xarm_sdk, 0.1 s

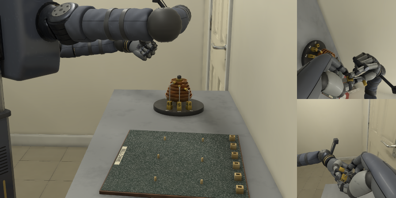R 470 -236 243, -9 72 -69, 93 31 19, 12, tips 15 28 124, 16 66 125, 7 44 69, -10 41 61, -22 41 55. L 472 -227 233, -66 -63 42, -39 76 52, 2, tips 15 -34 124, 17 -57 126, 6 -45 63, -10 -42 56, -22 -42 51. Base. Camera -826 -1229 491, 76 59 -29, 61 -79 0
right.set_servo_cartesian([469.6, -235.8, 243.0, 164.5, -44.2, 119.2])
right.set_gripper_position(104)
right.move_thumb(15.5, 28.3, 124.4)
right.move_index(15.7, 65.8, 125.3)
right.move_middle(6.7, 44.3, 68.8)
right.move_ring(-10.3, 41.1, 60.8)
right.move_little(-22.1, 40.7, 55.0)
left.set_servo_cartesian([471.9, -226.5, 233.2, 51.2, -47.9, -15.5])
left.set_gripper_position(22)
left.move_thumb(15.0, -33.7, 124.2)
left.move_index(16.9, -57.1, 125.6)
left.move_middle(6.3, -45.2, 62.6)
left.move_ring(-10.1, -42.3, 56.1)
left.move_little(-21.9, -41.6, 50.6)
base.move(0.0, 0.0, 0.0)

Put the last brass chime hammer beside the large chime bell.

right.set_servo_cartesian([469.6, -235.8, 243.1, 164.5, -44.1, 119.2])
right.set_gripper_position(95)
right.move_thumb(15.6, 28.0, 124.4)
right.move_index(15.6, 66.2, 125.5)
right.move_middle(6.7, 42.7, 73.6)
right.move_ring(-10.3, 41.0, 62.7)
right.move_little(-21.1, 38.4, 58.3)
left.set_servo_cartesian([471.7, -226.8, 233.5, 51.2, -47.9, -15.6])
left.set_gripper_position(0)
left.move_thumb(16.7, -48.1, 119.7)
left.move_index(18.8, -42.2, 120.0)
left.move_middle(6.3, -45.2, 62.4)
left.move_ring(-10.2, -42.6, 55.9)
left.move_little(-21.5, -41.7, 50.4)
